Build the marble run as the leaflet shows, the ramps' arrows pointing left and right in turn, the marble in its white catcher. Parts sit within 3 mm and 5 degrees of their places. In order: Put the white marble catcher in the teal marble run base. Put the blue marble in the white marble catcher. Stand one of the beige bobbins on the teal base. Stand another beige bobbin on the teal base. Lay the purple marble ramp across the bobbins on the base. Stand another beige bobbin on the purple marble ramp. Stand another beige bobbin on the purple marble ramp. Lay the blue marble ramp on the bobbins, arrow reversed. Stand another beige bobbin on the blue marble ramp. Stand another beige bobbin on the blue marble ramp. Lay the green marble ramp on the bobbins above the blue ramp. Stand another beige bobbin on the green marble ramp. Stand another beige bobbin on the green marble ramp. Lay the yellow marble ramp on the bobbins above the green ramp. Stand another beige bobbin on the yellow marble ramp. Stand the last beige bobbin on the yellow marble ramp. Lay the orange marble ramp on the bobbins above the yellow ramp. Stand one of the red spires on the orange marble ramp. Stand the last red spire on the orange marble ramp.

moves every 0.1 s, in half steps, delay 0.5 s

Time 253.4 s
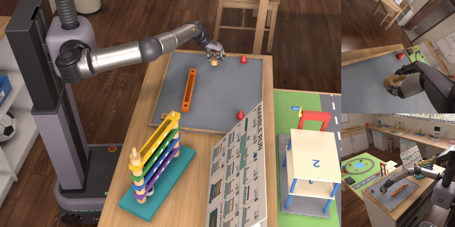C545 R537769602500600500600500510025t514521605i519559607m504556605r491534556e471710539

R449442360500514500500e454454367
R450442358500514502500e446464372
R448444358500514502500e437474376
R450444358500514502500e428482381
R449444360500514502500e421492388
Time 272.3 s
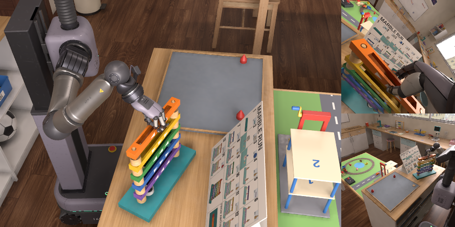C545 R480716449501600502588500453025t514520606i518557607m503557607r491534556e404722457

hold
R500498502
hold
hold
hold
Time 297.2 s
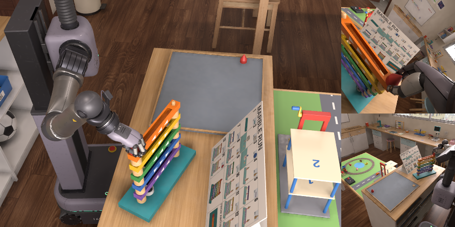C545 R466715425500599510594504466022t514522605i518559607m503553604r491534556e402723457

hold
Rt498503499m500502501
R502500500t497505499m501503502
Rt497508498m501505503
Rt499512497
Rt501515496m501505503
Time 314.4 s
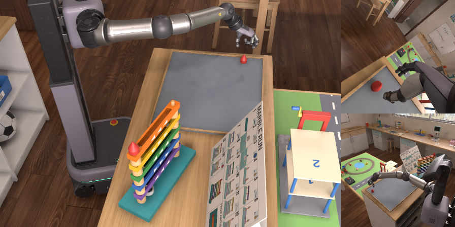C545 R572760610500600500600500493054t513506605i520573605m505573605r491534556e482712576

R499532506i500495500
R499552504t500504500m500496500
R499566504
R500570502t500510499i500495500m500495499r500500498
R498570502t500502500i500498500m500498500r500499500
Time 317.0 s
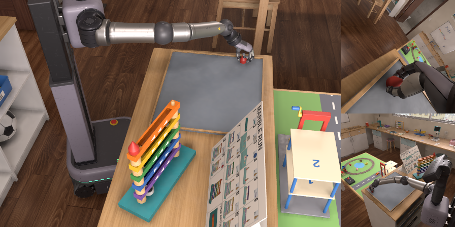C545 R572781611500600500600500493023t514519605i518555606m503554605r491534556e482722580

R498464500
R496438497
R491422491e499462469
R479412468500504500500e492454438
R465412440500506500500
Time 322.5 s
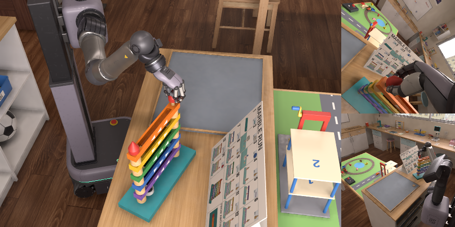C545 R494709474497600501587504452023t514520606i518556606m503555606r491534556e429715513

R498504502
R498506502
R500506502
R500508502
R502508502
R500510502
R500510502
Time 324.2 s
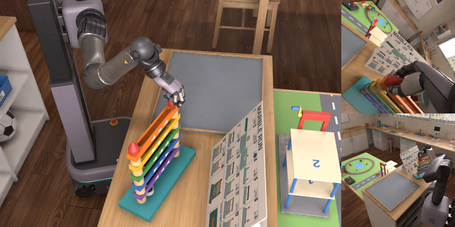C545 R494714473497600501587503452023t514520606i518556606m503555606r491534556e427718512

Rt499501500m500499500
Rt500499500i500501500m500501500
Rt501499500i500501500m500501500
Rt501498500i500503500m500503500
Rt500496500i499504500m500504500
Rt499490499i500511500m500511500
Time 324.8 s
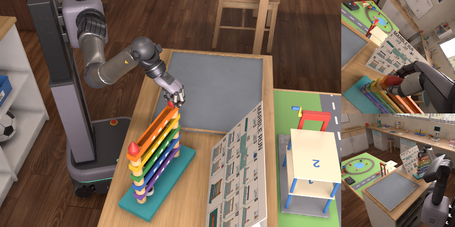C545 R494714473496600502587505452025t513519606i518557606m503556605r491534556e427718512

Rt499485498i501518499m501518499
Rt499484498i502519499m501519499
Ri501511499m502513499
Rt500494500i501504500m501506500
Rt500498500
hold
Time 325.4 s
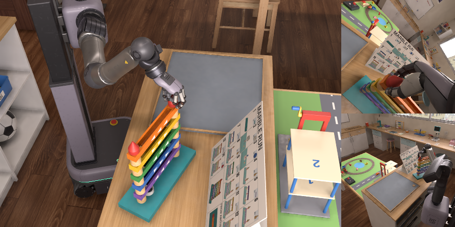C545 R494714473496600502587505452041t513511606i518566606m503564606r491534556e427718512

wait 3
R499496504
R499480504
R499460504
R502430502
R499410504
R490404511
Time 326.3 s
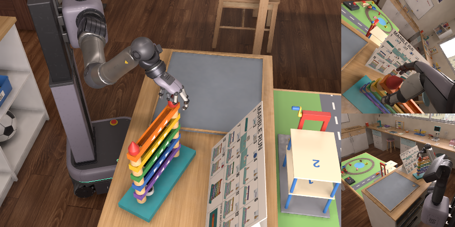C545 R494714473496600502587505452070t513498604i520580605m505580605r491534556e427718512

R479410519
R466428525
R459444528
R466464525
R479478519
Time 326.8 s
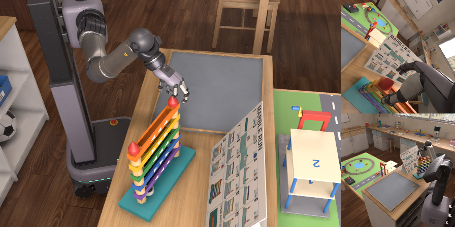C545 R494702473496600502587505452070t513498604i520580605m505580605r491534556e432707514

hold
R497496506
hold
hold
R501502520498498498500t500493499i500506500m500508500
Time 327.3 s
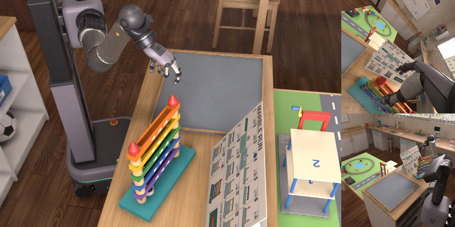C545 R487689478496600502587505452070t513498604i520580605m505580605r491534556e432702515

R504506541497496495500t500492499i500507499m500509500
R509510570495492491500i500506499
R511512593494488487500i500503499
R515514610494484485500
R514516614494482485500
R513514609496484487500
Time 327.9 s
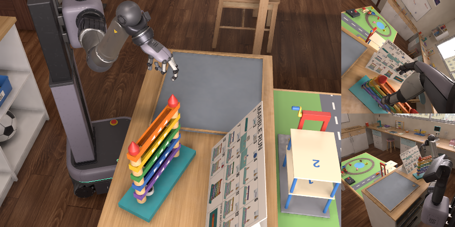C545 R486689480497600502588504452078t513494604i520585606m505585605r491534556e431704515

R511512597496486489500
R510510577497490491500
R507508556499492494500
R505504533
hold
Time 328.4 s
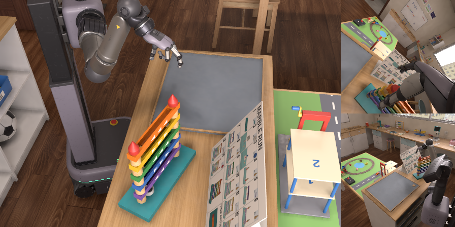C545 R489692500506600497592493461081t513490603i520589604m505589605r491534556e428715512

R501498506500498498500
R500498502
hold
hold
hold
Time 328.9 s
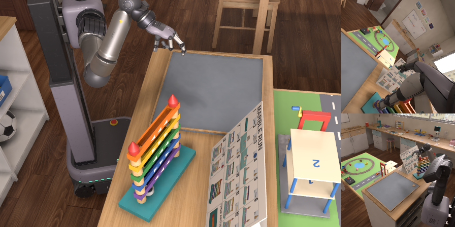C545 R491694513512599496594487467081t513490603i520589604m505589605r491534556e427717512

hold
hold
hold
hold
hold
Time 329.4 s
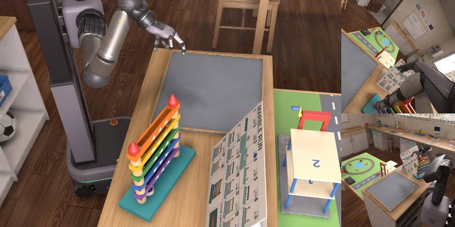C545 R491694513513599496594487468081t513490603i520589604m505589605r491534556e427717512

hold
hold
hold
hold
hold
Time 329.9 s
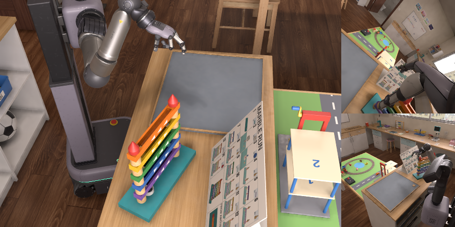C545 R491694513513599496594487468081t513490603i520589604m505589605r491534556e427717512

done
